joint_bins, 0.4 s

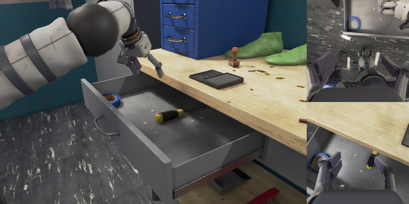R joints 139 19 76 80 -86 -63 42, 586 -26 899, 47 21 -86, 36 -93 -3, 90. L joints 170 22 76 68 -45 -115 51, 383 135 1110, 0 0 -100, 0 -100 0, 120. Torso joints 359. Camera 154 -715 1152, 50 76 -41, 83 -56 -5

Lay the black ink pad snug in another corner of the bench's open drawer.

140 138 123 116 125 102 157 191 128 128 128 128 128 128 128 255 128
